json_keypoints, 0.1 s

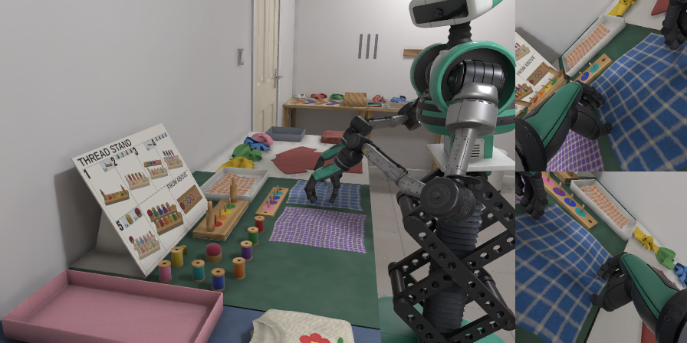R 387 -151 24, -2 4 -100, 99 14 -1, 40, tips 15 19 125, 21 74 125, 4 74 125, -13 74 122, -27 77 109. L 396 57 23, 0 -4 -100, -99 14 0, 40, tips 15 -19 124, 21 -74 126, 4 -74 125, -12 -75 121, -27 -77 109. Base. Camera 331 1307 496, 21 -93 -30, -97 -22 1
{"right": {"points": [388.9, -155.5, 143.6, 357.1, -154.7, 24.0, 416.5, -146.5, 23.3], "thumb": [14.5, 19.0, 124.5], "index": [20.9, 73.8, 125.4], "middle": [3.8, 74.0, 125.2], "ring": [-12.6, 74.5, 121.7], "little": [-27.5, 76.5, 109.3]}, "left": {"points": [395.8, 61.2, 142.5, 366.1, 61.1, 22.5, 425.1, 52.7, 22.7], "thumb": [15.1, -19.4, 124.3], "index": [21.1, -74.2, 125.6], "middle": [4.3, -73.8, 125.2], "ring": [-12.2, -74.8, 121.5], "little": [-27.3, -76.7, 109.3]}, "base": [0.0, 0.0, 0.000]}

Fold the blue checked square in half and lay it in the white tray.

{"right": {"points": [388.6, -155.4, 140.3, 357.3, -154.9, 20.6, 416.6, -146.5, 20.1], "thumb": [14.6, 19.1, 124.5], "index": [20.9, 73.9, 124.8], "middle": [3.9, 73.8, 124.9], "ring": [-12.7, 74.5, 121.6], "little": [-27.1, 76.9, 109.3]}, "left": {"points": [395.8, 61.7, 139.2, 366.1, 61.0, 19.1, 425.4, 52.5, 19.5], "thumb": [15.3, -19.4, 124.3], "index": [21.0, -74.7, 125.6], "middle": [4.4, -73.6, 124.9], "ring": [-12.7, -74.6, 121.4], "little": [-27.2, -76.9, 109.3]}, "base": [0.0, -0.3, 0.000]}
